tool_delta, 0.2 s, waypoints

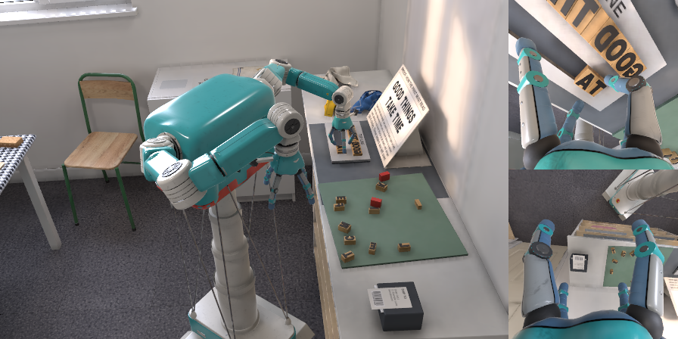R 25 849 1086, 0 100 0, 63 0 78, 126, tips 0 -73 123, 72 0 123, 0 72 123, -72 0 123. L 281 1226 1877, 0 100 -5, 100 -1 -4, 46, tips 0 30 123, 90 0 114, 0 -29 123, -91 0 113. Base. Camera 1288, -4 58 81, 100 8 0

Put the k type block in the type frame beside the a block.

R500500500 L463515486501498509502t500501500i504500497m500499500r495500496 B500500500
